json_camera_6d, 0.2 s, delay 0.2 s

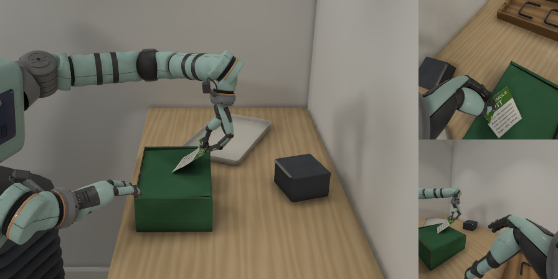R -182 112 978, 11 29 95, 91 -41 2, 81, tips 13 -11 103, 18 89 104, 3 90 105. L -10 17 1360, -67 69 26, -72 -70 0, 0, tips 13 -36 103, 18 -47 105, 3 -42 104. Base. Camera 1627, 0 -90 -43
{"right": {"position": [-0.182, 0.112, 0.978], "rotation": [-0.393, -0.865, 0.311, 0.913, -0.406, 0.023], "gripper": 0.081, "thumb": [0.013, -0.011, 0.103], "index": [0.018, 0.089, 0.104], "middle": [0.003, 0.090, 0.105]}, "left": {"position": [-0.010, 0.017, 1.360], "rotation": [-0.180, 0.189, -0.965, -0.718, -0.696, -0.002], "gripper": 0.000, "thumb": [0.013, -0.036, 0.103], "index": [0.018, -0.047, 0.105], "middle": [0.003, -0.042, 0.104]}, "base": [0.000, 0.000, 0.000]}

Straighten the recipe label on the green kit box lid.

{"right": {"position": [-0.182, 0.112, 0.978], "rotation": [-0.392, -0.866, 0.312, 0.914, -0.405, 0.024], "gripper": 0.081, "thumb": [0.013, -0.012, 0.103], "index": [0.018, 0.089, 0.105], "middle": [0.003, 0.090, 0.105]}, "left": {"position": [-0.022, -0.009, 1.354], "rotation": [-0.180, 0.188, -0.965, -0.715, -0.699, -0.002], "gripper": 0.000, "thumb": [0.012, -0.041, 0.102], "index": [0.017, -0.044, 0.103], "middle": [0.004, -0.039, 0.103]}, "base": [0.000, 0.000, 0.000]}
